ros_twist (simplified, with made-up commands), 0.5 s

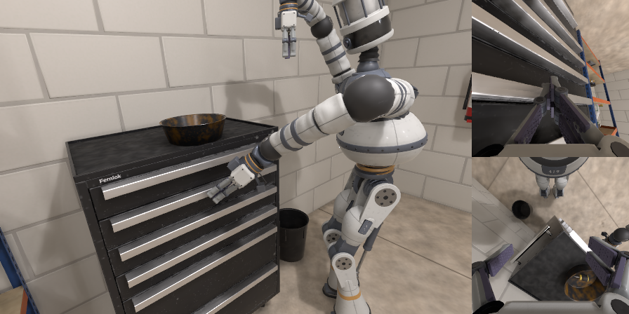R 281 -13 1216, 0 0 -100, 0 100 0, 120. L 516 336 823, 77 2 -64, -2 100 0, 0. Camera 329 981 1174, 17 -93 -33, -99 -15 -7

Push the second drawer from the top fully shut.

right_twist: {linear: {x: 0.000, y: 0.000, z: 0.000}, angular: {x: 0.00, y: 0.00, z: 0.00}}
right_gripper: {position: 0.120}
left_twist: {linear: {x: 0.017, y: -0.015, z: 0.000}, angular: {x: 0.01, y: 0.01, z: -0.02}}
left_gripper: {position: 0.000}
